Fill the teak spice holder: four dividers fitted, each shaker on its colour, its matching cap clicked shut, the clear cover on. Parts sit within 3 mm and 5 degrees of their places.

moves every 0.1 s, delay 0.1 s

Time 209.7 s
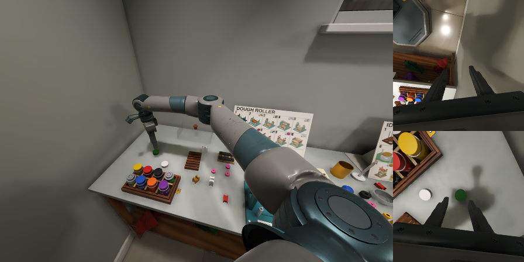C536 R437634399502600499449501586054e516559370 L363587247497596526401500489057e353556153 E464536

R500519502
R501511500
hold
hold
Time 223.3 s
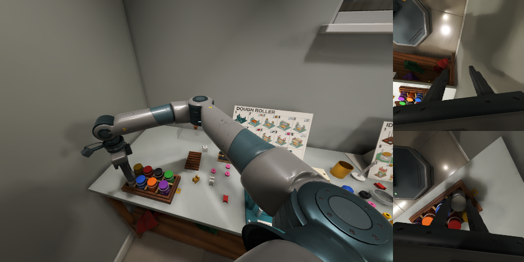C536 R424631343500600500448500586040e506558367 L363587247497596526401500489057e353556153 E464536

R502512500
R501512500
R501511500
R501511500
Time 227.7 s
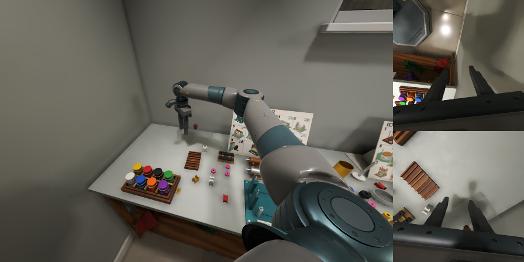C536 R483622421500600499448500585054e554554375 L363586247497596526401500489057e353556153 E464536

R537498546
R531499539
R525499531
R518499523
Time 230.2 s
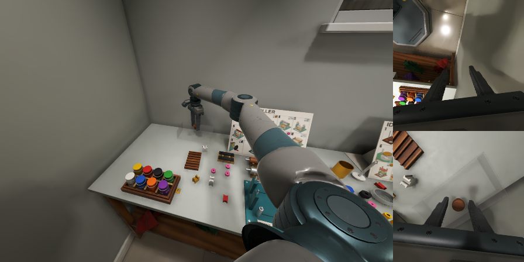C536 R499632443500600500448500586054e550560375 L363586247497596526401500489057e353556153 E464536

hold
R501499499500500500460
R501499499500500500460
R501499499500500500460
R501499499500500500490
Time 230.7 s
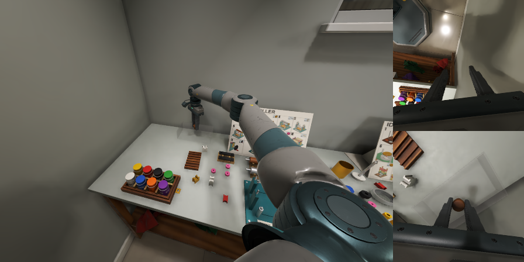C536 R499632443500600500448500586031e550560375 L363586247497596526401500489057e353556153 E464536

R501492499500500500490
R501479499500500500490
R500463498
R499449496
R494444487
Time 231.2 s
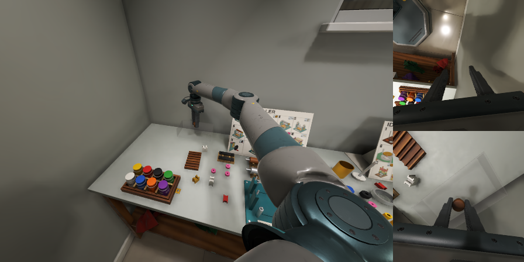C536 R499626443500600500448500586031e550557375 L363586247497597526401500489057e353556152 E464536

R486448473
R479460458e514480499
R473474447e514487499
R470485441e511491499
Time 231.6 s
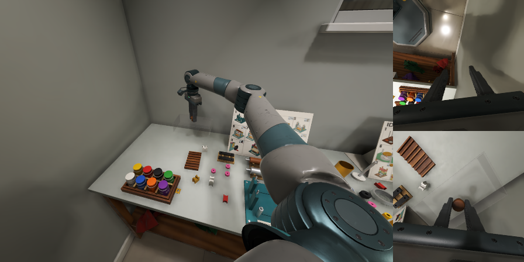C536 R494611435500600501448499586031e554550374 L363586247497597526401500489057e353556152 E464536

R468493438
R467496437
R468498437
R468498437
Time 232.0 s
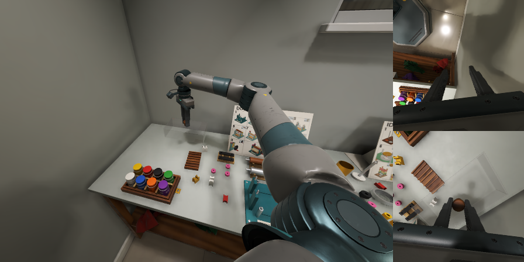C536 R484608415500600501448499586031e558547374 L363586247497597526401500489057e353556152 E464536

R468498437
R467498437
R467498436
R467498436
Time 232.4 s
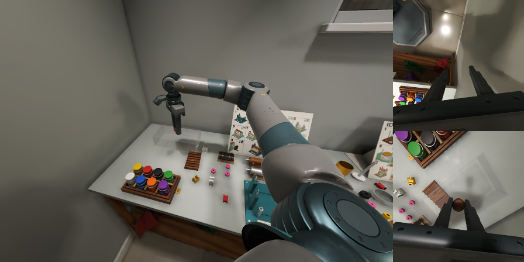C536 R473608395500600501448499586031e556547374 L363586247497597526401500489057e353556153 E464536

R467497437e471497501
R468497437e469494500
R468497437
R468498438499500500500
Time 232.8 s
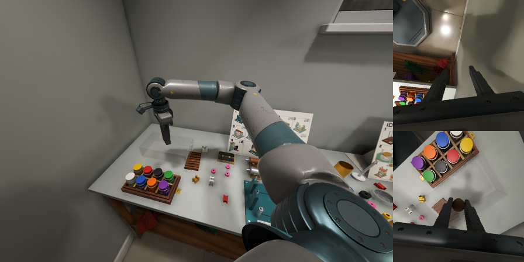C536 R462607375500600501448500586031e548546375 L363587247497597526401500489057e353556153 E464536

R469497440
R471497444
R475497450
R479498458
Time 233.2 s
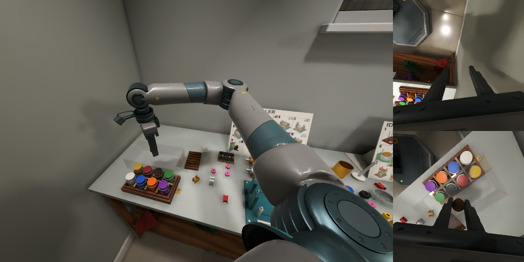C536 R452607356501600500449500586031e536545374 L363586247497597526401500489057e353556153 E464536

R484498467
R490498477
R495498486
hold
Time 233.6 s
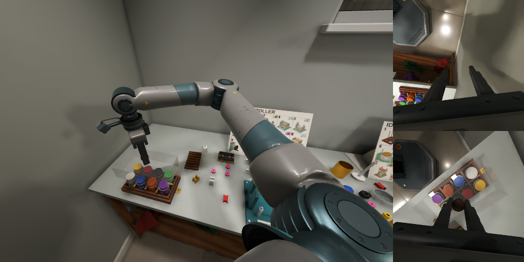C536 R446607345501600500448500586031e527544373 L363586247497596526401500489057e353556153 E464536

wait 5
R502498500
hold
hold
R502507501
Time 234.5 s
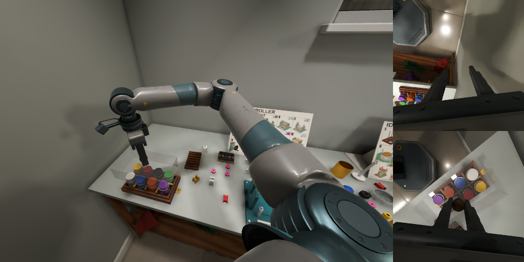C536 R446607344501600500448500586031e526544372 L363586247497596526401500489057e353556153 E464536

R503517501
R503526501e503514502
R503529501e503516502
R503526501e501513501
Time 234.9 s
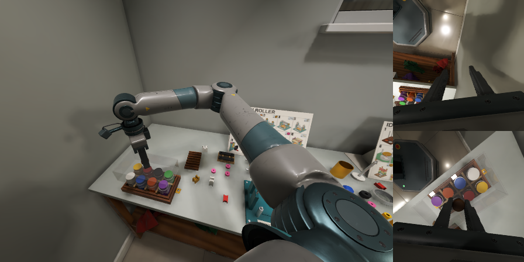C536 R446613345500600500448500586031e527547373 L363586247497596526401500489057e353556153 E464536

R502521500
R502517500
R502514500
R502512500
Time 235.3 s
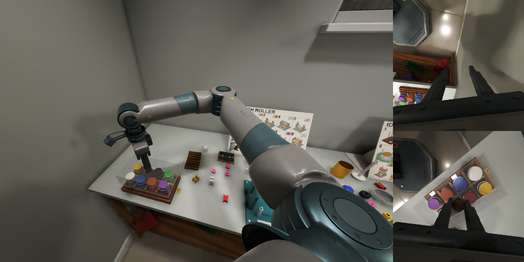C536 R447620345501600500448500586031e527551373 L363586247497596526401500489057e353556153 E464536

R502512499500500501500
R501510499
R501509500
R501507500
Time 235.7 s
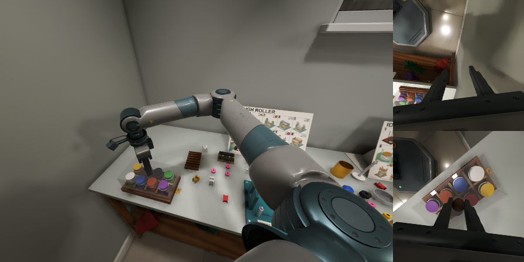C536 R447624345500600500448500586031e527554373 L363586247497596526401500489057e353556153 E464536

R501507500
hold
hold
R502501500
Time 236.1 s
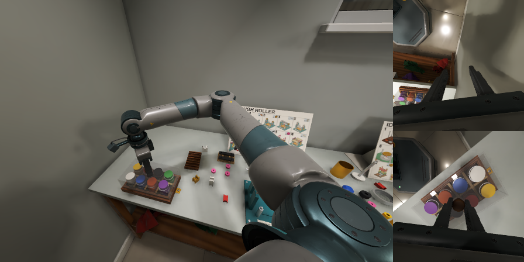C536 R447626345500600500448500586031e527555373 L363586247497596526401500489057e353556153 E464536

hold
hold
R501499500
hold
hold
hold
R501498500
hold
hold
hold
R502499500500500500531
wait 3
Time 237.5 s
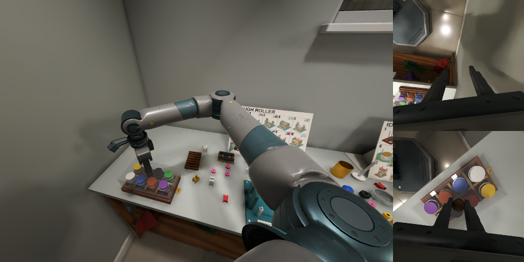C536 R447626345500600500448500586031e527555373 L363586247497596526401500489057e353556153 E464536

hold
R501500499
R501497499
R501487499
R502474500
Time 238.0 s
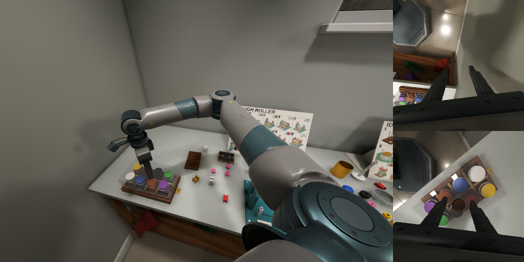C536 R447626345500600500448500586062e527555373 L363586247497596526401500489057e353556153 E464536

R503460498
R505450494
R509445484
R513445475
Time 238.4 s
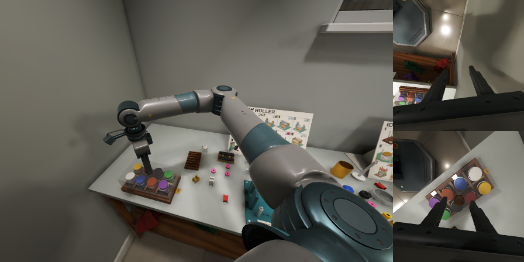C536 R447616344500600500448500586062e528549373 L363586247497596526401500489057e353556153 E464536

R517451469
R517457468
R516465471e499476496
R513472476e499478496
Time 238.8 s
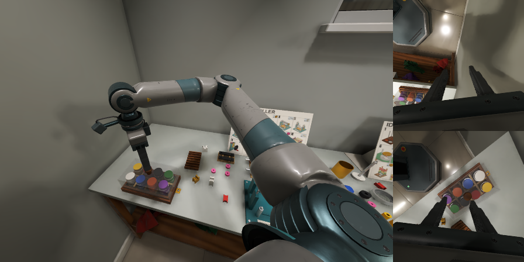C536 R451599336499600500448500586062e528539372 L363586247497596526401500489057e353556153 E464536

R510483484e499486497
hold
hold
hold
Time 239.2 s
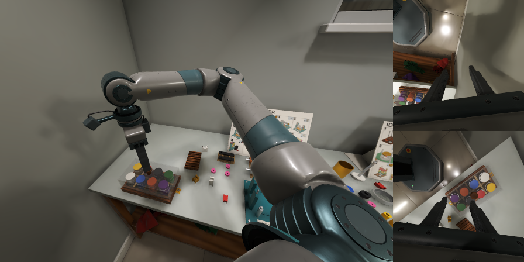C536 R454592330500600500448500586062e528534371 L363586247497596526401500489057e353556153 E464536

hold
hold
hold
hold
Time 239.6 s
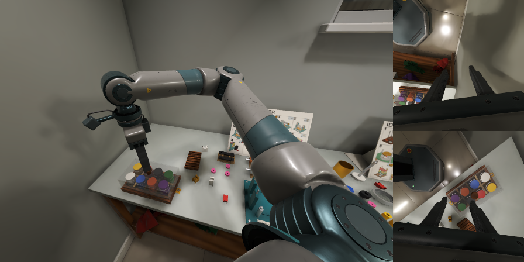C536 R455592330500600500448500586062e528534371 L363586247497596526401500489057e353556153 E464536

hold
R501499500
hold
hold
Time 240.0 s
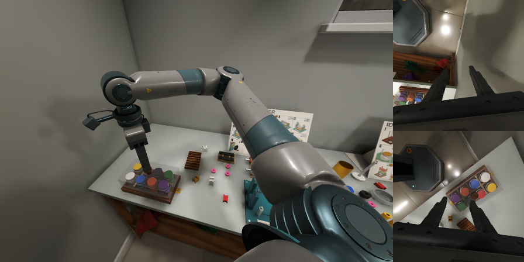C536 R454592330500600500448500586062e528534371 L363586247497596526401500489057e353556153 E464536

done
